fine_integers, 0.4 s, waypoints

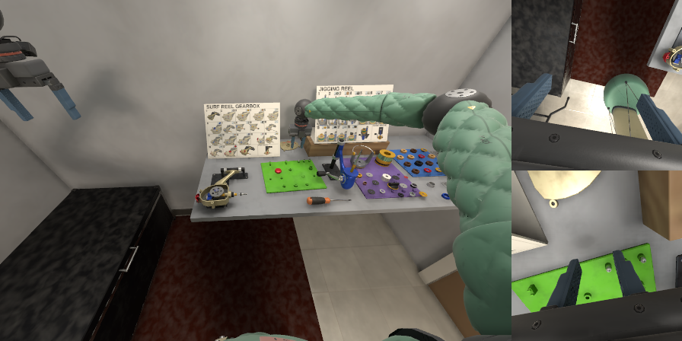R 932 -291 887, 0 0 -100, -5 -100 0, 42. L 603 498 1233, 0 0 -100, 0 -100 0, 110. Base. Head -4 41. Camera 129 -5 1425, 75 -5 -66, -7 -100 0
93195,-29090,88682,-31386,738,40,4180,60303,49830,123303,-31411,-7,5,11000,0,0,0,-701,7238

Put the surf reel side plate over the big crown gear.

104549,-28492,85157,-31418,737,-70,4180,60312,49854,123281,-31413,-7,-1,11000,-2,-7,0,-692,7235
